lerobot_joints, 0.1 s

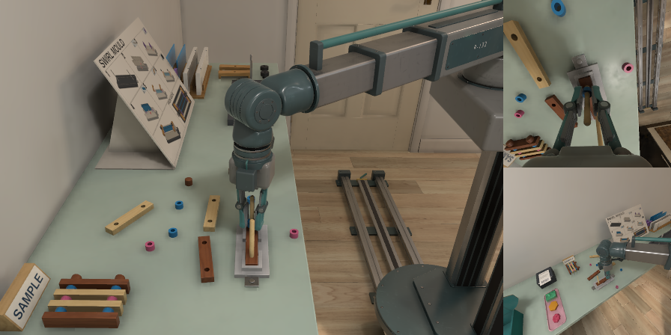R joints -34 87 139 124 0 -87 -40, 646 409 48, 0 0 -100, -97 26 0, 15. Torso joints 680. Camera 649 1088 554, 0 -86 -50, -100 0 1
{"j1.pos": -34.4, "j2.pos": 87.2, "j3.pos": 139.1, "j4.pos": 124.3, "j5.pos": 0.2, "j6.pos": -87.2, "j7.pos": -40.5, "grip.pos": 16, "t1.pos": 679.9}

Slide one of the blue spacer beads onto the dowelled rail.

{"j1.pos": -34.4, "j2.pos": 86.2, "j3.pos": 139.3, "j4.pos": 124.6, "j5.pos": 0.2, "j6.pos": -86.1, "j7.pos": -40.5, "grip.pos": 0, "t1.pos": 680.0}
